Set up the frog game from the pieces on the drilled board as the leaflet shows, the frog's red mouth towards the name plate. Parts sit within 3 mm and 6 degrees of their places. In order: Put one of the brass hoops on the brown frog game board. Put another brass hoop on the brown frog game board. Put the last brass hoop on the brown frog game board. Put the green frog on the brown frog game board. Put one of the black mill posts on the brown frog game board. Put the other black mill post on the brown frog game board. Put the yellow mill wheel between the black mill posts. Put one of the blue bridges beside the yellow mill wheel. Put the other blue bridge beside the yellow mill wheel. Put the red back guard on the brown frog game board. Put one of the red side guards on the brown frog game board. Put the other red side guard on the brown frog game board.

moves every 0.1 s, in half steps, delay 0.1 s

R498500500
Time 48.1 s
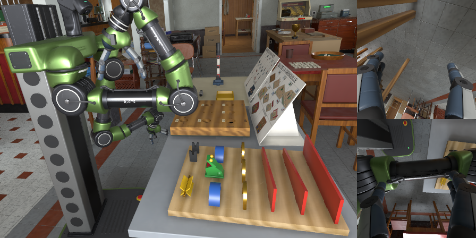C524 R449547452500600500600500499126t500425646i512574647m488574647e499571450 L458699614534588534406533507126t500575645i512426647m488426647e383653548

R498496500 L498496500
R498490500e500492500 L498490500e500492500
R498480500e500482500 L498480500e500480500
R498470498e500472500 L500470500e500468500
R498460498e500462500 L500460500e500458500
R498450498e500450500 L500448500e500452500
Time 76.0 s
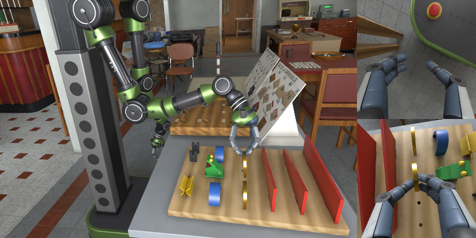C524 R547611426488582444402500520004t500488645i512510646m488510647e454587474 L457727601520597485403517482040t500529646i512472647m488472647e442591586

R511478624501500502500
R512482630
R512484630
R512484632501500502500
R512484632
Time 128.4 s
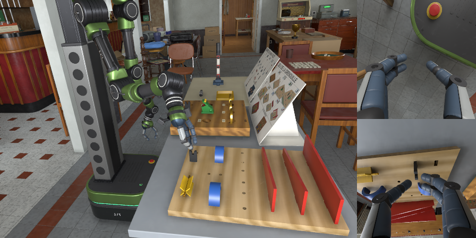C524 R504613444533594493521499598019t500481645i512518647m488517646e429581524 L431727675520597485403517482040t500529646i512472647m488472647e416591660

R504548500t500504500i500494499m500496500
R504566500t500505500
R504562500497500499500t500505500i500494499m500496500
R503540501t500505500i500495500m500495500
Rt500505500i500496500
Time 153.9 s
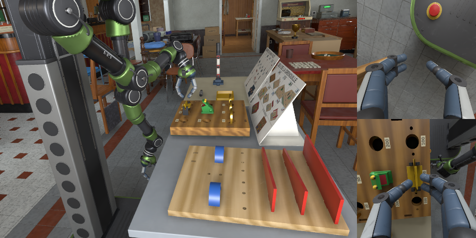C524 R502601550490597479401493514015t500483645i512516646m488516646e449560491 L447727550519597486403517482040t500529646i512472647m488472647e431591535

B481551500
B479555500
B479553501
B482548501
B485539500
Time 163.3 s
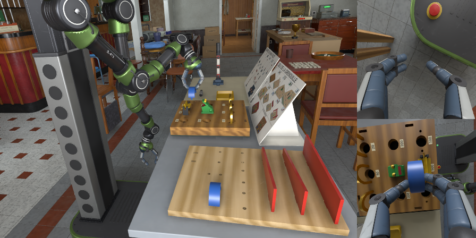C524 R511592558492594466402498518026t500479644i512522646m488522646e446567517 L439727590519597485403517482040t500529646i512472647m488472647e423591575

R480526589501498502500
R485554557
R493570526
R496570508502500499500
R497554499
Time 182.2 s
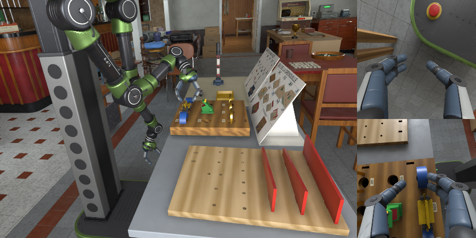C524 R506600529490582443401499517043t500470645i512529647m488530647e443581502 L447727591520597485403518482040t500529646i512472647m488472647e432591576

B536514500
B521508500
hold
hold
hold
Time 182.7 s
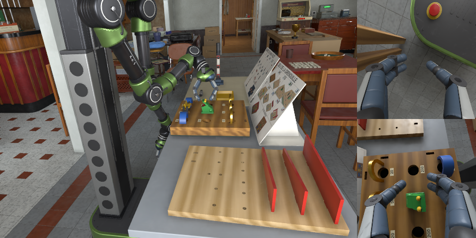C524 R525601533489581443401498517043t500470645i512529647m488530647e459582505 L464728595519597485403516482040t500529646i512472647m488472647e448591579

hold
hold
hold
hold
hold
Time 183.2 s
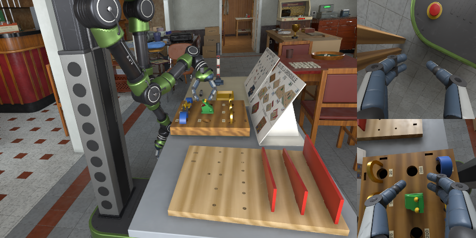C524 R524601533489581443401498517043t500470645i512529647m488530647e459581505 L464727595519597485403517482040t500529646i512472647m488472647e448591579

hold
hold
hold
hold
R512498476t500508501i500491500m500491500
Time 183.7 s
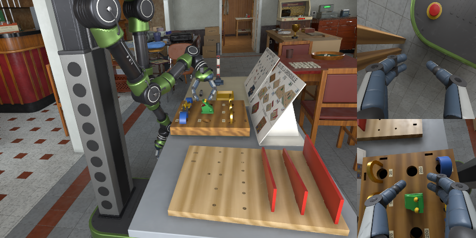C524 R523600533489581443401499517043t500470645i512529647m488530647e459581505 L464727595520597485403517482040t500529646i512472647m488472647e448591579

R526496450502500499500t500501500i500498499m500498499
R545496419504500499500t500508498i500493498m500493498
R555496403504502499500t500505500i500495500m500495500
R562494392504502499500t500504501i500497501m500496501
R565494388504502499500t500503501i500497501m500497501
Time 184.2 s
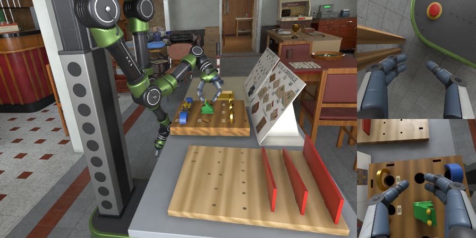C524 R530600522489582444401498517029t500477644i512522646m488523646e460583500 L464727595520597485403517482040t500529646i512472647m488472647e448591579

R564494386506500498500t500503499m500498499
R564494386t500511496i500492497m500492497
R564492386505500496500t500502499i500498499m500498499
R567492388t500505499i500496499m500495499
R567492388503500497500t500496503i500502502m500502502
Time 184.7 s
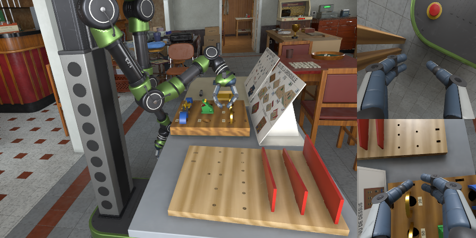C524 R545599497489584447402498518014t500485643i512516645m488516645e464584491 L464727594520597485403517482040t500529646i512472647m488472647e448591579

R567494388504500499500t500500501i500500501m500500501
R564494386506500498500t500496501i500502501m500502501
R565494388
R567494388505502496500
R567494388
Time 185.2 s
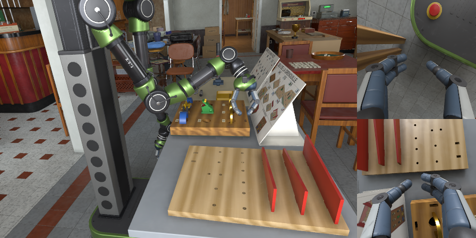C524 R561598473489586451402499518019t500481645i512518646m488517646e471582483 L464727594520597485403517482040t500529646i512472647m488472647e448591579

R566492386503502497500
R565492388503500497500
R565494388505500496500
R565494388505500496500
R565494388506500498500
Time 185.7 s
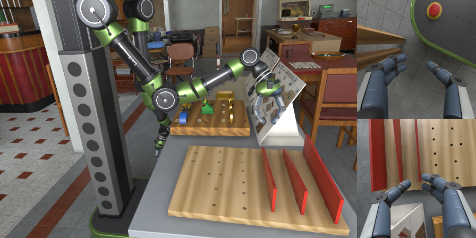C524 R576597448490588453402499520020t500481645i512518647m488518646e483576475 L464727594520597485403517482040t500529646i512472647m488472647e448591579

R567492388
R567492388503500497500
R565492388505500496500
R564494391505500496500
R560496399
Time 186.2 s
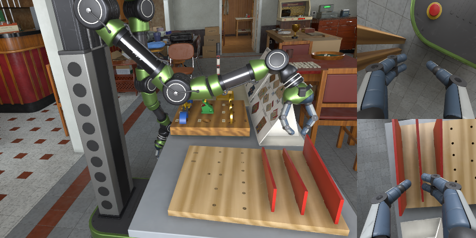C524 R591596424490590457402499520020t500480645i512518647m488518646e496565463 L464727594520597485403517482040t500529646i512472647m488472647e448591579

R546512423503500497500
R531528450
R513534478
R504528494
R498524501
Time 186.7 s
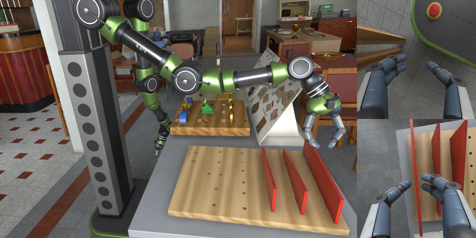C524 R601600408491591459402500521020t500480645i512518647m488518646e504554455 L464727594520597485403517482040t500529646i512472647m488472647e448591579

R498522501
R498516501
hold
hold
hold
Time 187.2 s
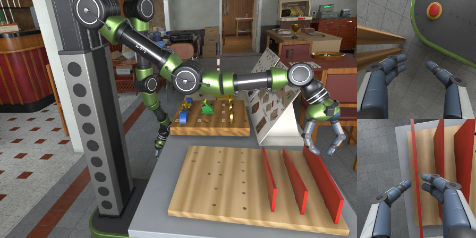C524 R601604408492591459402500521020t500480645i512518647m488518646e504554455 L464727594520597485403517482040t500529646i512472647m488472647e448591579

hold
hold
hold
R497498503
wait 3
R497514497
R496532495
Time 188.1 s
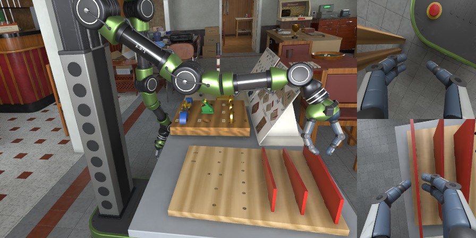C524 R601604408492591459402500521020t500480645i512518647m488518646e504554455 L464727594520597485403517482040t500529646i512472647m488472647e448591579

R495548493
R496554495500502500500t500503500i500496500m500497500
R497550497t500504500i500495500m500496500
R497542497500500500500t500504500i500495500m500496500
R497526499t500504500i500495500m500496500
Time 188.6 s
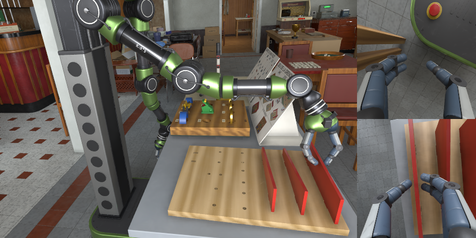C524 R601614407491591459402500521016t500483645i512516647m488516646e505553454 L464727594520597485403517482040t500529646i512472647m488472647e448591579

Rt500504500i500495500m500496500
Rt500504500i500495500m500496500
Rt500504500i500495500m500496500
R498498501t500499500i500499500m500496500
Rt500501500i500498499m500499500
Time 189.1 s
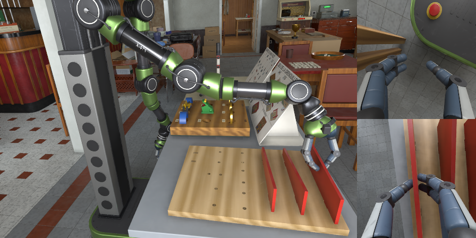C524 R601617407491591459402500521006t500487646i512510647m488510647e505553454 L464727594520597485403517482040t500529646i512472647m488472647e448591579

Rt500509496i500492496m500495497
Rt500517492i500487494m500489495
Rt500521489i500484492m500485493
hold
hold
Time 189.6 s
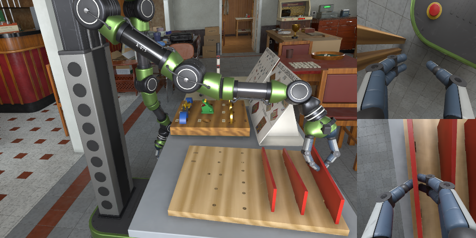C524 R601617407491591459402500521003t500489644i512509646m488509646e505552454 L464727594520597485403517482040t500529646i512472647m488472647e448591579

R498478501
R498458501
R498426501
R494404502
R478388504
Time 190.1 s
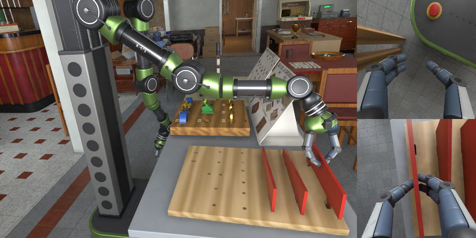C524 R601612407491591459402500521002t500490644i512509646m488509646e504554454 L464727594520597485403517482040t500529646i512472647m488472647e448591579

R454392509
R416422514
R386456521
R373484537
R377496554
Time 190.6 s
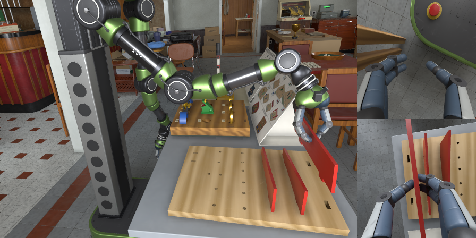C524 R589593409492591459402501521002t500490644i512509646m488509646e495565456 L464727594519597485403517482040t500529646i512472647m488472647e448591579

R404500585
R432502611500502504500
R467500630
R489500636500500504500t500518491i500484492
R503500640
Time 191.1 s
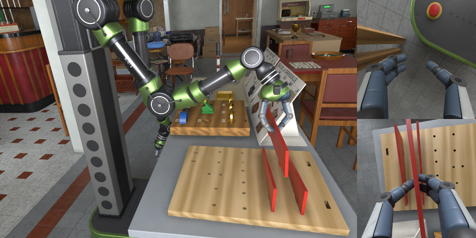C524 R570592427491591459402500521002t500490644i512509646m488509646e480578465 L464727594520597485403517482040t500529646i512472647m488472647e448591579

R505500639501500504500
R505500639
R505498639
R505500639501500502500
R505498639501498502500
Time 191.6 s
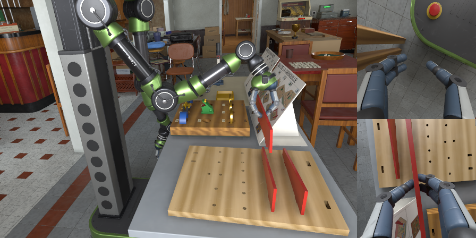C524 R571592457490591459402498521002t500490644i512509646m488509646e481577477 L464727594519597485403517482040t500529646i512472647m488472647e448591579

R507498638m500485492
R506498636
R506498636503500501500
R504498637
R504498637503500503500
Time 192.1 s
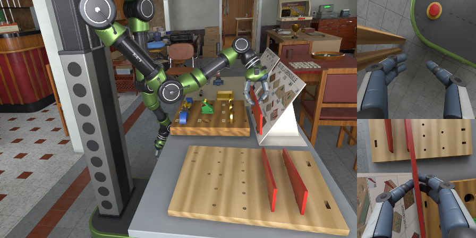C524 R572593488489590459402497520002t500490644i512509646m488509646e484573490 L464727594519597485403517482040t500529646i512472647m488472647e448591579

R504498637
R506498636501498502500
R504498637
R505504633
R503512623503500501500
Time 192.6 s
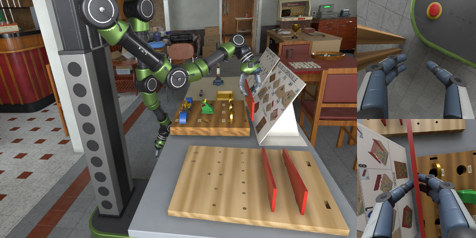C524 R574593518487590459402495519002t500490644i512509646m488509646e490564504 L464727594519597485403517482040t500529646i512472647m488472647e448591579

R502530591
R501546555
R498548524
R498536507
R498526501
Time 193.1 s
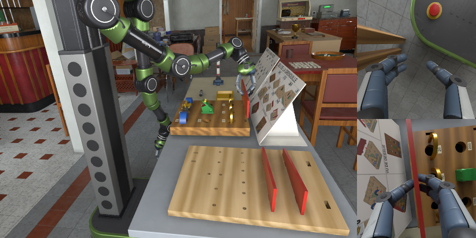C524 R574600537487590459402494519002t500490644i512509646m488509646e493555514 L464727595519597485403517482040t500529646i512472647m488472647e448591579

R499522498
hold
hold
R497498499
hold
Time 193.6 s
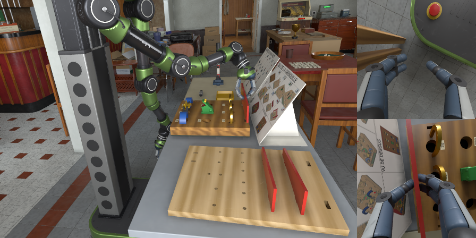C524 R574605537487591460402494519002t500490644i512509646m488509646e493555514 L464727595519597485403517482040t500529646i512472647m488472647e448591579

hold
hold
hold
R499498496
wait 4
R497502497498502501500
R498506494t500517492i500483492m500484492
